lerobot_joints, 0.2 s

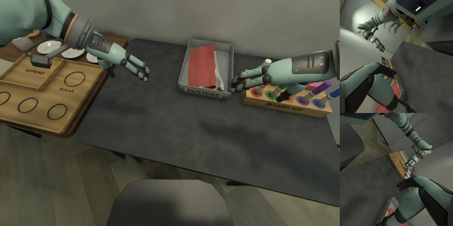R joints 90 109 -56 143 136 -54 -10, 361 -189 226, 21 2 -98, 23 97 7, 81, tips 13 -10 103, 18 89 104, 3 90 105. L joints 81 74 -51 117 141 -69 -29, 440 110 195, 14 -17 -98, 22 96 -14, 81, tips 13 10 103, 18 -89 104, 4 -90 105. Torso joints 170. Base. Head 0 49. Camera 181 0 466, 48 0 -88, 0 -100 0
{"right_j1.pos": 89.5, "right_j2.pos": 109.0, "right_j3.pos": -55.6, "right_j4.pos": 143.0, "right_j5.pos": 135.8, "right_j6.pos": -53.9, "right_j7.pos": -10.2, "right_grip.pos": 100, "right_thumb_x.pos": 12.8, "right_thumb_y.pos": -10.3, "right_thumb_z.pos": 103.0, "right_index_x.pos": 17.9, "right_index_y.pos": 88.8, "right_index_z.pos": 104.0, "right_middle_x.pos": 3.1, "right_middle_y.pos": 89.6, "right_middle_z.pos": 105.5, "left_j1.pos": 81.4, "left_j2.pos": 74.3, "left_j3.pos": -51.4, "left_j4.pos": 117.4, "left_j5.pos": 141.2, "left_j6.pos": -69.4, "left_j7.pos": -29.2, "left_grip.pos": 100, "left_thumb_x.pos": 12.5, "left_thumb_y.pos": 10.4, "left_thumb_z.pos": 103.0, "left_index_x.pos": 17.7, "left_index_y.pos": -89.1, "left_index_z.pos": 104.2, "left_middle_x.pos": 3.8, "left_middle_y.pos": -89.8, "left_middle_z.pos": 105.5, "t1.pos": 170.5, "forward.pos": 0.0, "left.pos": 0.0, "turn_left.pos": 0.0, "pan.pos": 0.1, "tilt.pos": 48.7}

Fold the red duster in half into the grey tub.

{"done": true}
